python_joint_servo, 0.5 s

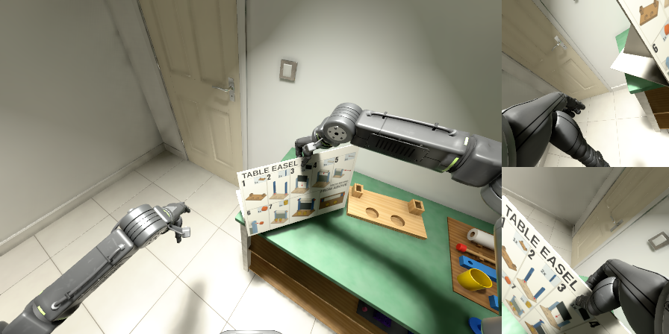R joints 91 48 -94 100 75 -59 32, 568 -158 337, -9 -4 -99, 90 42 -10, 0, tips 13 33 104, 18 44 106, 4 43 104, -11 41 102, -23 40 92. L joints 5 45 -26 132 19 -81 45, 424 216 205, 0 0 -100, -100 0 0, 81, tips 13 10 103, 18 -89 104, 3 -90 105, -11 -90 102, -24 -88 86. Torso joints 838. Base. Head 0 45. Camera 134 5 751, 71 0 -71, 0 -100 0
right.servo_j([1.593, 0.833, -1.648, 1.741, 1.301, -1.029, 0.557])
right.gripper.move(0.000)
right.move_thumb(0.013, 0.033, 0.104)
right.move_index(0.018, 0.044, 0.106)
right.move_middle(0.004, 0.043, 0.104)
right.move_ring(-0.011, 0.041, 0.102)
right.move_little(-0.023, 0.040, 0.092)
left.servo_j([0.088, 0.789, -0.445, 2.296, 0.325, -1.415, 0.784])
left.gripper.move(0.081)
left.move_thumb(0.013, 0.010, 0.103)
left.move_index(0.018, -0.089, 0.104)
left.move_middle(0.003, -0.090, 0.105)
left.move_ring(-0.011, -0.090, 0.102)
left.move_little(-0.024, -0.088, 0.086)
torso.move(0.838)
base.move(0.000, 0.000, 0.000)
head.move(0.001, 0.784)

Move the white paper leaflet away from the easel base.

right.servo_j([1.598, 0.831, -1.647, 1.751, 1.295, -1.036, 0.569])
right.move_thumb(0.014, 0.052, 0.095)
right.move_index(0.017, 0.034, 0.102)
right.move_middle(0.003, 0.040, 0.102)
right.move_ring(-0.010, 0.039, 0.101)
left.servo_j([0.077, 0.799, -0.437, 2.302, 0.329, -1.406, 0.787])
base.move(0.013, -0.042, 0.131)
head.move(-0.001, 0.785)
